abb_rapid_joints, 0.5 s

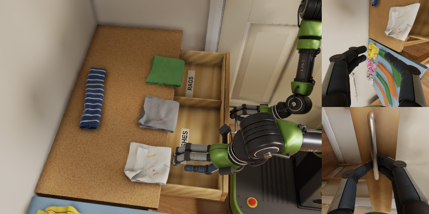R joints -87 -19 70 -55 -60 117, 305 -56 684, 100 5 -8, 8 1 100, 0, tips 0 -4 142, 12 0 144, -12 0 143. L joints 18 -16 134 6 -100 -17, 473 297 961, 85 -1 -53, -53 1 -85, 40, tips 0 29 145, 12 -28 147, -12 -28 146. Torso joints 644. Base. Camera 464 633 1697, 10 -56 -82, -99 -14 -3
T_ROB_R: MoveAbsJ [-87.3,-18.9,69.7,-54.6,-60.2,117.2], vmax, fine, tool0;
T_ROB_R: g_MoveTo 0.0;
T_ROB_R: Set_thumb [0.0,-4.1,142.5];
T_ROB_R: Set_index [11.5,0.4,143.7];
T_ROB_R: Set_middle [-11.5,-0.1,143.4];
T_ROB_L: MoveAbsJ [18.0,-16.4,133.9,5.6,-100.1,-16.9], vmax, fine, tool0;
T_ROB_L: g_MoveTo 39.9;
T_ROB_L: Set_thumb [0.0,29.2,145.3];
T_ROB_L: Set_index [11.5,-27.7,146.7];
T_ROB_L: Set_middle [-11.5,-27.9,146.4];
Set_torso [644.0];
Set_base [0.0,0.0,0.0];

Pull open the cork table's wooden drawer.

T_ROB_R: MoveAbsJ [-93.8,-18.9,70.0,-52.1,-64.3,120.3], vmax, fine, tool0;
T_ROB_R: Set_thumb [0.0,18.2,128.6];
T_ROB_R: Set_index [11.5,-14.6,135.0];
T_ROB_R: Set_middle [-11.5,-14.5,135.2];
T_ROB_L: MoveAbsJ [18.0,-16.5,133.9,5.6,-100.1,-16.9], vmax, fine, tool0;
T_ROB_L: g_MoveTo 40.2;
T_ROB_L: Set_thumb [0.0,30.1,145.2];
T_ROB_L: Set_index [11.5,-28.0,146.4];
T_ROB_L: Set_middle [-11.5,-28.7,146.4];
